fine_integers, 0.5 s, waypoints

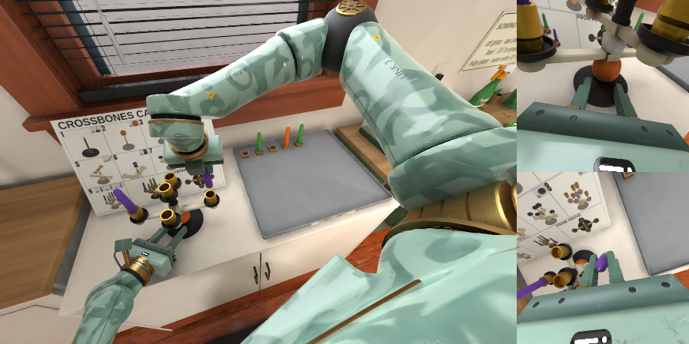R 500 -134 199, 33 -17 -93, -48 -88 -1, 17. L 500 -1 27, 57 -76 -30, -80 -60 0, 41. Base. Head -37 48. Camera 153 -47 551, 54 -40 -74, -60 -80 0
49985,-13397,19915,29130,-7460,5689,1723,49956,-51,2660,19468,-9755,14307,4087,0,0,0,-6388,8334

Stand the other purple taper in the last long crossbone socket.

49269,-12832,19303,29139,-7441,5658,1232,49928,-75,1800,19660,-9869,14105,4027,-3,6,2,-6375,8338
